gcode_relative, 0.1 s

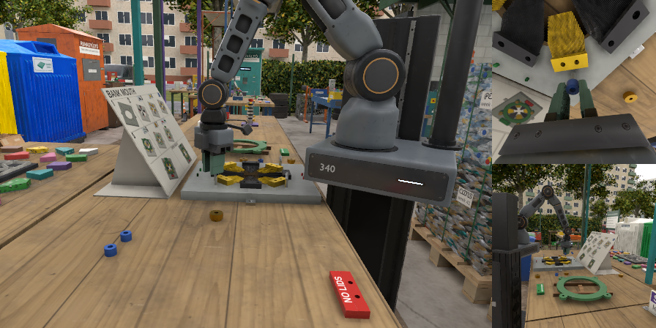R 237 -330 72, 0 -1 -100, 25 97 -1, 19. Base. Camera 884 152 302, -83 -49 -26, -52 85 3

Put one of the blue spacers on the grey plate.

G91 G1 X0.0 Y0.1 Z-2.4 A0.0 B0.0 C0.0 S9.8
